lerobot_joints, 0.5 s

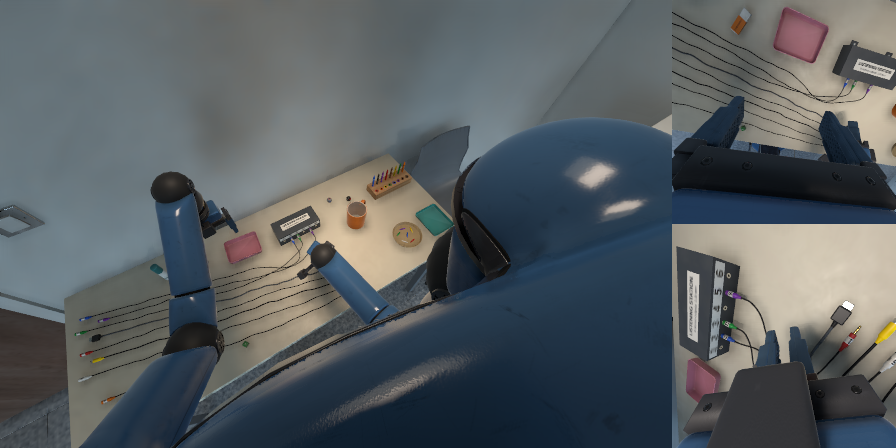R joints -5 -11 96 -16 -61 80, 459 -233 71, 43 -20 -88, -86 -38 -34, 17. L joints -20 31 85 1 -114 -159, 578 31 288, 4 -4 -100, 0 -100 4, 94. Torso joints 788. Base. Camera 86 -39 940, 44 -30 -85, -57 -82 0
{"right_j1.pos": -5.5, "right_j2.pos": -10.6, "right_j3.pos": 96.1, "right_j4.pos": -15.8, "right_j5.pos": -61.3, "right_j6.pos": 79.7, "right_grip.pos": 18, "left_j1.pos": -19.7, "left_j2.pos": 31.2, "left_j3.pos": 85.4, "left_j4.pos": 1.5, "left_j5.pos": -113.7, "left_j6.pos": -159.4, "left_grip.pos": 100, "t1.pos": 788.5, "forward.pos": 0.0, "left.pos": 0.0, "turn_left.pos": 0.0}

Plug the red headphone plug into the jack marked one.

{"right_j1.pos": -3.8, "right_j2.pos": -5.8, "right_j3.pos": 92.8, "right_j4.pos": -12.3, "right_j5.pos": -84.8, "right_j6.pos": 103.4, "right_grip.pos": 18, "left_j1.pos": -19.7, "left_j2.pos": 31.2, "left_j3.pos": 85.5, "left_j4.pos": 1.4, "left_j5.pos": -113.7, "left_j6.pos": -159.4, "left_grip.pos": 100, "t1.pos": 788.5, "forward.pos": -0.2, "left.pos": 0.0, "turn_left.pos": 0.0}
